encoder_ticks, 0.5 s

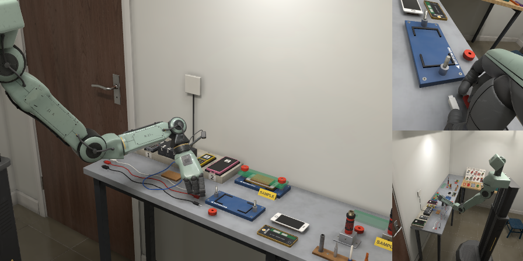R joints 34 31 65 -39 -96 112, 505 -459 811, 15 -20 -97, -82 -57 -1, 17, tips 22 31 128, 23 82 130, 8 52 90, -13 48 79. Torso joints 653. Base. Camera -976 -1083 1728, 85 37 -38, 40 -92 0
2438,2396,2783,1605,959,3323,17,22,31,128,23,82,130,8,52,90,-13,48,79,653,0,0,2048

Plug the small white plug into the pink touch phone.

2444,2415,2722,1612,983,3315,17,22,31,128,23,82,130,8,52,89,-13,49,79,653,0,0,2048
